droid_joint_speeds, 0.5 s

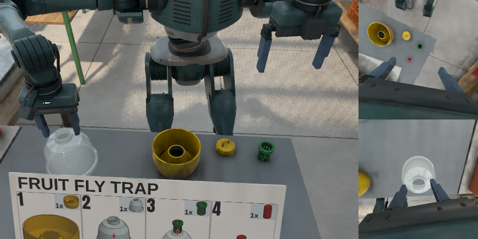R joints 100 74 -95 103 -87 93 -150, 425 -391 128, 0 -1 -100, 0 -100 1, 60. L joints 112 26 -82 83 -72 109 -119, 468 110 308, 0 0 -100, 0 100 0, 110. Torso joints 328. Base. Camera 951 -184 643, -71 10 -69, 13 99 2

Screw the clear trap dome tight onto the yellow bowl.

[-0.04, 0.00, -0.02, 0.01, -0.03, -0.05, 0.00, 0.45, 0.00, 0.00, 0.00, 0.00, 0.00, 0.00, 0.00, 0.00, 0.000, 0.000, 0.000, 0.000]
